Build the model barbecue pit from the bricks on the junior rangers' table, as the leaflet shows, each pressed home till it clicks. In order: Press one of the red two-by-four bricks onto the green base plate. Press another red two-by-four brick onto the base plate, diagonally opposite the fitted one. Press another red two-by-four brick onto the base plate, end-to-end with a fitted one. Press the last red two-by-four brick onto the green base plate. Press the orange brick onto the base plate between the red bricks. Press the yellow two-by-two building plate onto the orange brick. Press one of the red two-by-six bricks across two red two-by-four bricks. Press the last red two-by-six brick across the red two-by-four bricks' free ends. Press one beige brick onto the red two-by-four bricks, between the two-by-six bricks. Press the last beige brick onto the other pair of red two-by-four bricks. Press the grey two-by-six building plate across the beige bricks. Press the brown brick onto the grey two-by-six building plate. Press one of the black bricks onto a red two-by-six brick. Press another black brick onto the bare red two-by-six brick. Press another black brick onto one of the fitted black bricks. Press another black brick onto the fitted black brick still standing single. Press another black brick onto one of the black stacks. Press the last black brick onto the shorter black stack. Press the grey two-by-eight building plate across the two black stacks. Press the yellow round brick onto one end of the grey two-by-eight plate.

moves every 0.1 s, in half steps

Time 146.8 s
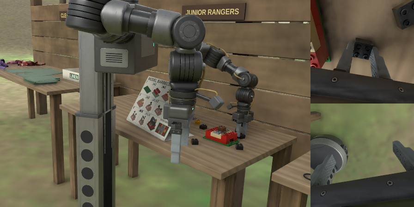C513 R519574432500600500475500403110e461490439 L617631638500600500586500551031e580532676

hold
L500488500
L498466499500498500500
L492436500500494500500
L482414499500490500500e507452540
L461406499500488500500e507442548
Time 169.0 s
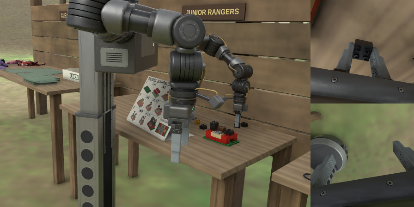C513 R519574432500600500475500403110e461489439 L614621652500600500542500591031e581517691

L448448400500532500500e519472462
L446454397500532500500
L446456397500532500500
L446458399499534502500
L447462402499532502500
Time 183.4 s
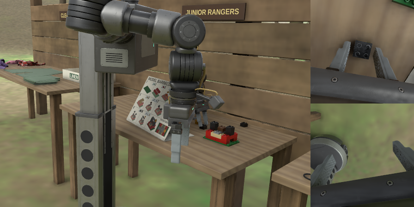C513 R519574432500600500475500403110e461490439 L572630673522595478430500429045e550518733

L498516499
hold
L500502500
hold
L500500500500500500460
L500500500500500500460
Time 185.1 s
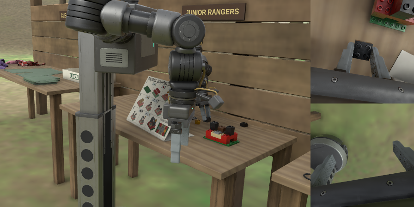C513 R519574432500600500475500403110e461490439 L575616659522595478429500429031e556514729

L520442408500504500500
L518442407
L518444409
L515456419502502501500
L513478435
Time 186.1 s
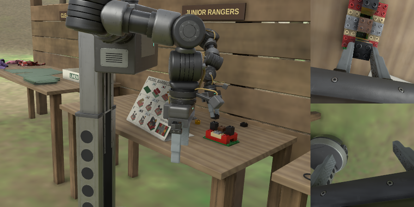C513 R519574433500600500475500403110e461490439 L580605635521595477427499431031e576510706

L500502500
hold
hold
hold
L499512502
L500522500502500499500
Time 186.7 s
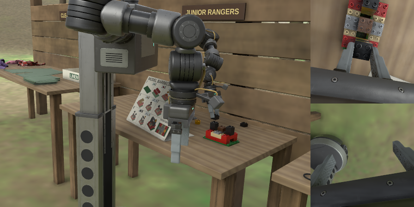C513 R519574432500600500475500403110e461490439 L580607635521595477427500431031e575510706

L500522500
L500516500
L500510500
L500510500
L500512500
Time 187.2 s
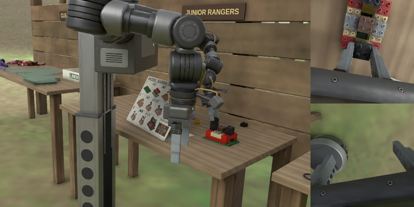C513 R519574432500600500475500403110e461490439 L580610635522595478427501431031e575513705

L500516500
L500522500
L500524500499500502500
hold
hold
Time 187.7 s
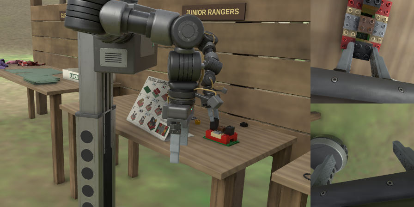C513 R518574432500600500475500403110e461490439 L580611635522595477427501431031e575514706

hold
L499512502
L499502502501500502510
L499500502501500502508
hold
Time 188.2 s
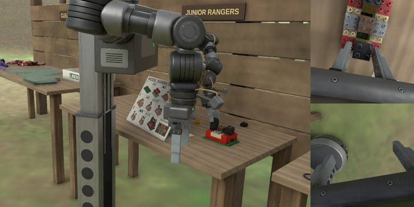C513 R519574432500600500475500403110e461490439 L580611635521595478427500431039e575514706

hold
L498494499
L498474499
L505454504500500500513
L526450524503502503500
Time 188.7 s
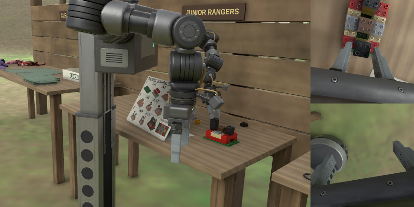C513 R519574432500600500475500403110e461490439 L581606636521595478427500431039e575511706

L550462550507504506500
L571486571510506507500e483462537
L581508580510506507500e483478530
L584524583510506507500e488488519
L584528583510504507500
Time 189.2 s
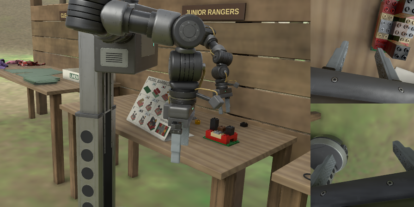C513 R519574432500600500475500403110e461490439 L597605652515598484424501435052e572504713

L584526583510506507500
L582526582510506507500
L582526582510506507500
L584526583512504508500
L585524581512504510500
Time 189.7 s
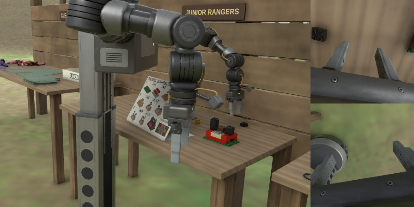C513 R519574432500600500475500403110e461490439 L617611672507599492421501438052e573505711

L585526581510504509500
L583528580510506507500
L577530578510506507500
L561534561509504505500
L541538539507502504500
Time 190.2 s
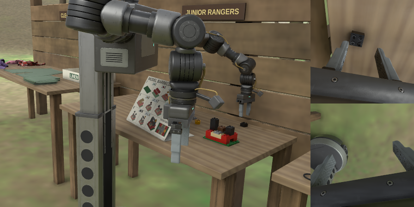C513 R519574432500600500475500403110e461490439 L634618689500600498419499442052e580513694

L520528518
hold
hold
hold
hold
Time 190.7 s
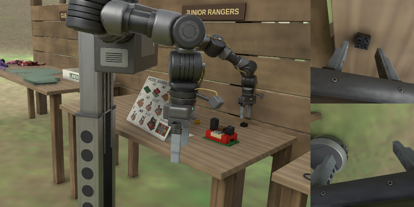C513 R519574432500600500475500403110e461490439 L635621690500600500419500442052e582518688

L497528503
L495552503500500500493
L493560502
L498544499
L499530502
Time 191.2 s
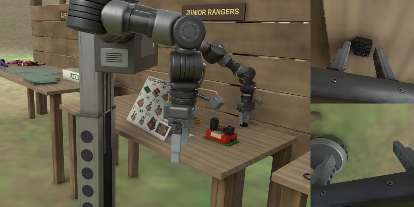C513 R519574432500600500475500403110e461490439 L635630691500600500419500442045e581526683

L500520500
hold
hold
hold
L499500502500500500460
L499500502500500500460
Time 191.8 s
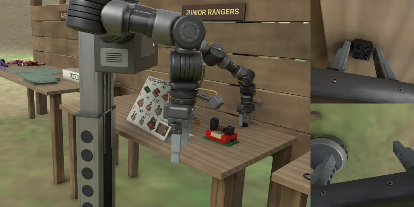C513 R519574432500600500475500403110e461490439 L635632691500600500419500442043e580529681

L500500500500500500460
L500500500500500500465
hold
hold
L498488499
L495468494500498500500
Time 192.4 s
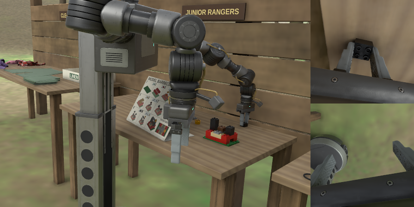C513 R519574432500600500475500403110e461490439 L635631691500600500419500442031e580529681

L487448473
L469440443500496500500
L454444416500496500500
L445452401500494500500
L443462394
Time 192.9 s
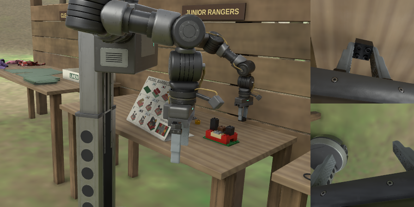C513 R519574432500600500475500403110e461490439 L626619675501600501421501439031e580514694

L443468394499496502500
L443468394499496502500
L443468396499494502500
L443466396
L443466396499494502500
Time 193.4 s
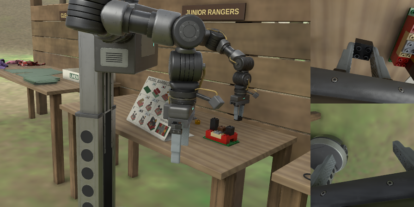C513 R519574432500600500475500403110e461490439 L613611650500600500423501436031e582509692

L443468396
L443468396500494500500
L445468397500496500500
L445468397500494500500
L449480408
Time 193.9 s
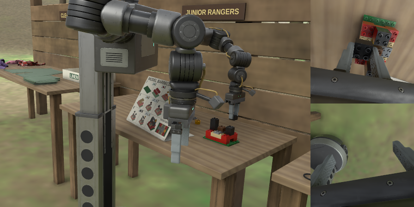C513 R519574432500600500475500403110e461490439 L600604626500600500426501433031e586508679

L462500431500496500500
L477514458
L489518480
L497514495
L499508502
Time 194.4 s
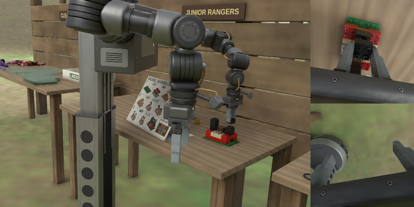C513 R519574432500600500475500403110e461490439 L596606618500600500427500432031e587510671

hold
hold
hold
L499512502
L499520502
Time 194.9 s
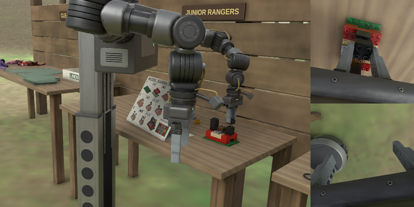C513 R519574432500600500475500403110e461490439 L596607618500600500427501432031e587511671

L499522502
L500516500
L500512500
L500510500
L500512500
